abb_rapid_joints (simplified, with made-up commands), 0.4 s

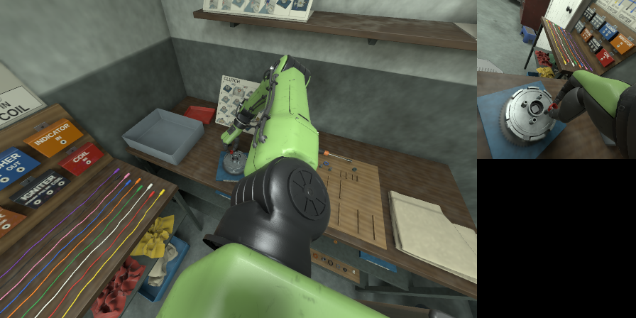R joints -60 100 69 50 54, 329 -538 116, 0 0 -100, 60 80 0, 4, tips 15 33 124, 15 60 126, 7 43 67, -10 42 59. Torso joints 827. Base. Head -66 52. Camera 80 -69 725, 25 -56 -79, -91 -41 0
MoveAbsJ [-60.5,99.8,69.4,49.7,54.3], v10, fine, tool0;
g_MoveTo 3.8;
Set_thumb [15.1,33.1,124.4];
Set_index [15.5,60.4,125.7];
Set_middle [6.8,43.5,67.0];
Set_ring [-9.8,41.6,58.8];
Set_torso [827.3];
Set_base [0.0,0.0,0.0];
Set_head [-66.0,52.1];

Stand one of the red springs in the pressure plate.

MoveAbsJ [-60.7,99.8,69.4,49.8,53.8], v10, fine, tool0;
g_MoveTo 0.0;
Set_thumb [15.8,39.9,122.7];
Set_index [16.4,53.7,123.9];
Set_middle [6.7,43.4,66.8];
Set_ring [-9.7,41.7,58.7];
Set_base [0.1,0.0,0.0];
